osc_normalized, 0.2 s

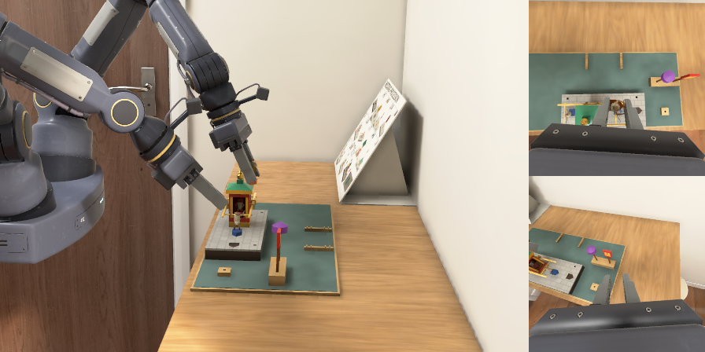R 480 -297 184, 66 23 -71, 34 -94 0, 21. L 520 -37 160, 40 -4 -91, -10 -99 -1, 25. Base. Camera 627 -1510 550, -5 96 -26, 100 6 1

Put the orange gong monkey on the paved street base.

[0.000, 0.000, 0.000, 0.000, 0.000, 0.000, 0.62, -0.112, -0.253, -0.063, -0.007, -0.001, 0.049, 0.60, 0.000, 0.000, 0.000]
